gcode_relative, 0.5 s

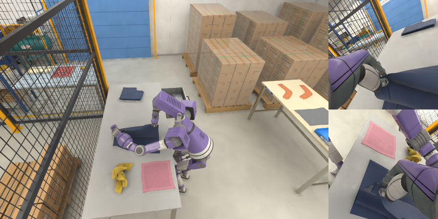R 330 -12 1007, 10 -23 -97, -14 96 -24, 0, tips 16 45 122, 19 61 125, 4 58 124, -12 55 122. L 714 117 906, 12 -29 -95, -79 56 -27, 0, tips 18 -46 122, 21 -60 125, 4 -56 124, -12 -52 122. Base. Camera -104 1054 2262, 23 -70 -68, -95 -32 1

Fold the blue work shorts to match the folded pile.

T1 G91 G1 X21.3 Y-48.4 Z24.6 A5.0 B2.1 C0.2 S0.0
T2 G91 G1 X8.8 Y-19.5 Z12.0 A5.0 B2.1 C0.0 S0.0
